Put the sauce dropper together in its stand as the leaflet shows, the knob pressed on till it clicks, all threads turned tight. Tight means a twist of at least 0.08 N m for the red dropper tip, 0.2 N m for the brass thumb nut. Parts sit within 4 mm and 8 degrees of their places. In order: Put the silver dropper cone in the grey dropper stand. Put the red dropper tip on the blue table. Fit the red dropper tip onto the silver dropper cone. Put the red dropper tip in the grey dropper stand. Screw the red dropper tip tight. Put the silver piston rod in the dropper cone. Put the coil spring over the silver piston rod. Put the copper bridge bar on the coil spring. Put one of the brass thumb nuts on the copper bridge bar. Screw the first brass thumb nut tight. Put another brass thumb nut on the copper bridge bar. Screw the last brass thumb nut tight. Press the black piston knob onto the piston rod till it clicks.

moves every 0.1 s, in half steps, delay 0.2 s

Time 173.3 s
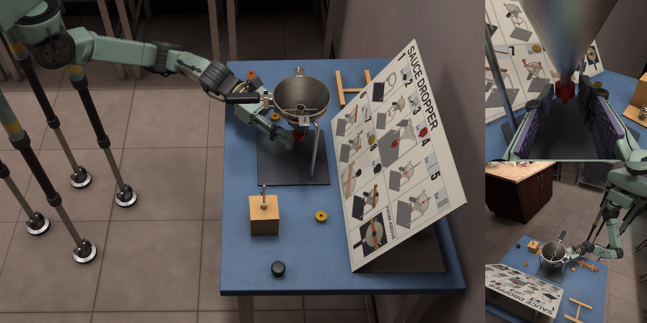C552 R522724443574511434434498425031e432757551

hold
hold
R498500501500500500492
hold
R499500498500496500500
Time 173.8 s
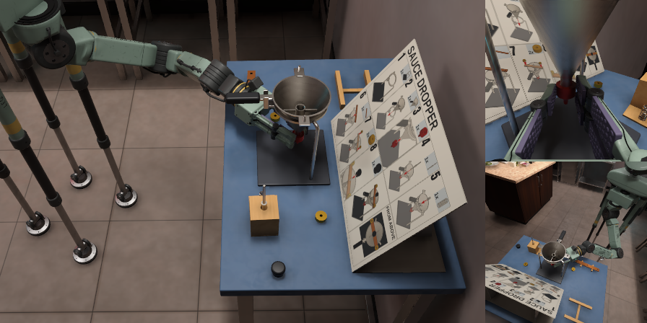C552 R522724443575511434434498425027e432757551

R497500499500490500500
R498502494500478500500
R498502494500462500500
R497502492501450502500
R497502492501442502500
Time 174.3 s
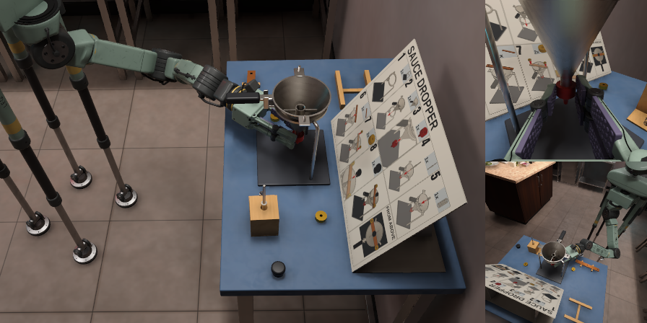C552 R522724443584511448447499415027e432764542

R497502492501440502500
R498502494500442500500
R500502494500442500500
R500502494501440502500
R500502494501442502500
